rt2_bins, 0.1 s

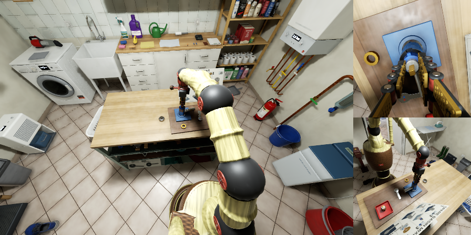R 696 283 1010, 0 -1 -100, 100 9 0, 22. Camera 52 209 1736, 57 11 -81, 19 -98 0

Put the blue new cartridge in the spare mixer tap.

0 128 128 126 128 128 128 253
